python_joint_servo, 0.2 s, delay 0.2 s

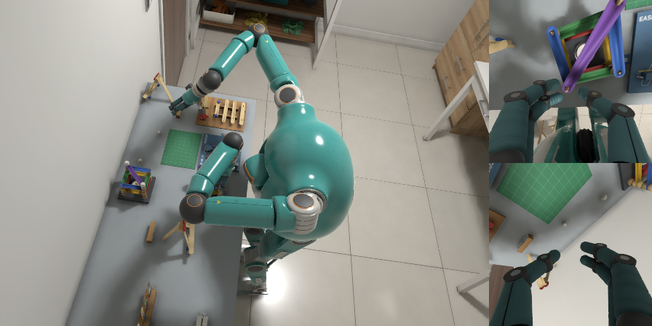R joints 78 91 -64 133 65 -73 25, 460 -308 202, 53 -8 -84, 64 69 34, 30, tips 0 -24 145, 12 23 146, -12 22 146. L joints 96 24 -78 122 -96 94 12, 262 -22 115, 6 10 -99, -27 -96 -11, 25, tips 0 20 145, 12 -24 146, -12 -19 146. Torso joints 472. Base. Camera 362 792 1421, -12 -57 -81, -99 1 14
right.servo_j([1.364, 1.596, -1.119, 2.321, 1.132, -1.265, 0.442])
right.gripper.move(0.030)
right.move_thumb(0.000, -0.024, 0.145)
right.move_index(0.012, 0.023, 0.146)
right.move_middle(-0.012, 0.022, 0.146)
left.servo_j([1.676, 0.411, -1.354, 2.134, -1.678, 1.647, 0.212])
left.gripper.move(0.025)
left.move_thumb(0.000, 0.020, 0.145)
left.move_index(0.012, -0.024, 0.146)
left.move_middle(-0.012, -0.019, 0.146)
torso.move(0.472)
base.move(0.000, 0.000, 0.000)

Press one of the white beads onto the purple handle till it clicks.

right.servo_j([1.364, 1.351, -1.180, 1.833, 1.396, -1.308, 0.092])
right.move_index(0.012, 0.024, 0.146)
right.move_middle(-0.012, 0.023, 0.146)
left.servo_j([1.692, 0.581, -1.259, 2.228, -1.607, 1.667, 0.197])
left.gripper.move(0.030)
left.move_thumb(0.000, 0.024, 0.145)
left.move_index(0.012, -0.023, 0.146)
left.move_middle(-0.012, -0.023, 0.146)
